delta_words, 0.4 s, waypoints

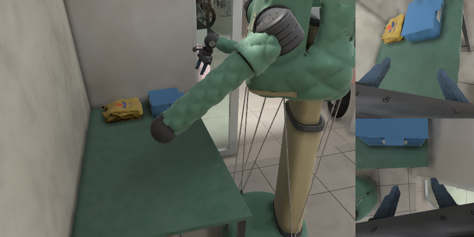R 95 700 1812, -37 92 11, -34 -24 91, 60. L 81 687 1447, -68 58 46, 69 71 13, 90. Base. Camera 923, -3 50 86, 100 7 0

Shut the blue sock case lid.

done
